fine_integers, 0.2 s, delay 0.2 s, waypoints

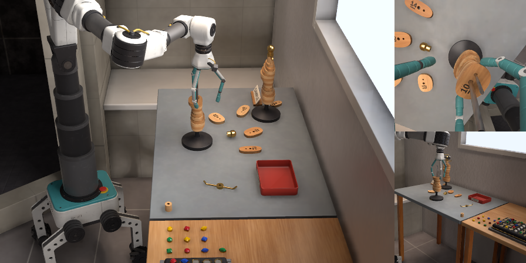R 429 -418 196, 0 1 -100, -92 40 1, 88, tips 0 -56 200, 43 23 201, -42 22 201. Base. Camera -366 -2156 1285, 34 77 -54, 91 -41 0
42946,-41762,19596,-17251,26210,137,8839,0,-5592,19951,4253,2269,20081,-4204,2244,20099,0,0,0

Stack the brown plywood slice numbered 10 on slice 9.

43425,-41911,19770,-17311,26172,63,9696,0,-6128,19952,4747,2603,20039,-4712,2590,20028,-7,-41,5
